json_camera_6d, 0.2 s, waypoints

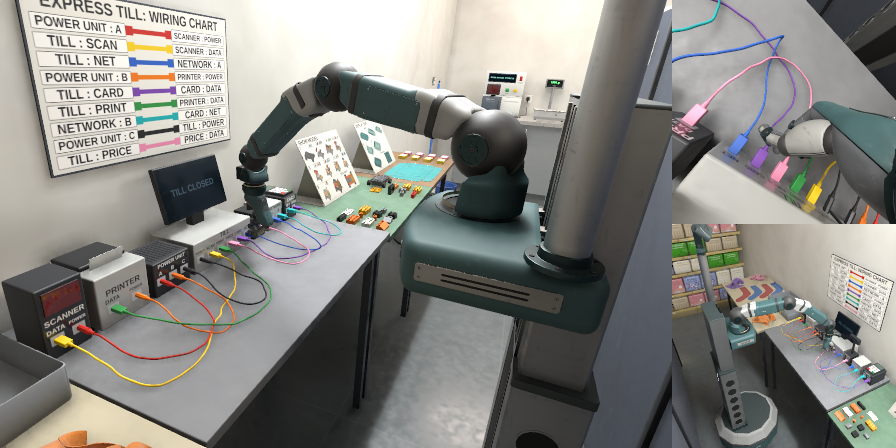R -256 25 1218, -58 61 54, 67 73 -11, 0, tips 53 53 113, 20 45 120, 5 36 70. Base. Camera 1343, 5 -93 -36
{"arm": {"position": [-0.256, 0.025, 1.218], "rotation": [0.464, -0.297, 0.834, 0.673, 0.731, -0.114], "gripper": 0.000, "thumb": [0.053, 0.053, 0.113], "index": [0.020, 0.045, 0.120], "middle": [0.005, 0.036, 0.070]}, "base": [0.000, 0.000, 0.000]}

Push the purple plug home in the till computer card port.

{"arm": {"position": [-0.258, 0.025, 1.214], "rotation": [0.463, -0.297, 0.835, 0.674, 0.730, -0.114], "gripper": 0.000, "thumb": [0.054, 0.053, 0.114], "index": [0.020, 0.045, 0.120], "middle": [0.005, 0.036, 0.070]}, "base": [0.000, 0.000, 0.000]}
